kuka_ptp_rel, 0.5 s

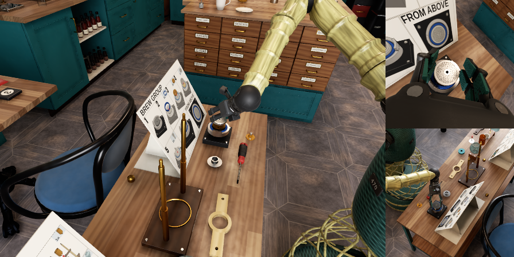R joints 129 49 38 132 63 88 137, 633 -358 116, 38 -57 -73, -84 -54 -2, 58. Torso joints 499. Camera 613 497 718, 12 -77 -63, -98 -18 3

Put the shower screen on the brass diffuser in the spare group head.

PTP_REL {A1 -1.06, A2 -1.00, A3 0.40, A4 -0.41, A5 0.58, A6 0.10, A7 1.44}
GRIP(49.7)
